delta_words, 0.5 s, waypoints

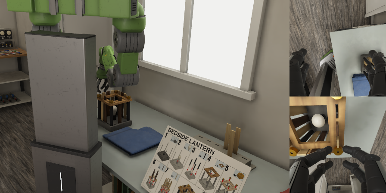R -257 582 1710, -17 97 18, -75 -1 -66, 21, tips 18 -19 146, 18 19 146, -18 18 146, -18 -19 147. L -537 485 1743, 1 100 0, 85 0 52, 126, tips 18 74 147, 18 -74 147, -18 -74 147, -18 74 147. Base. Camera 826, 1 34 94, 100 -4 0

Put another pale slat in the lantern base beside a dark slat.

R right 166 up 15 near 64 tipaway 0 open 1t500500500i500501500m500500500r500499500 L right 0
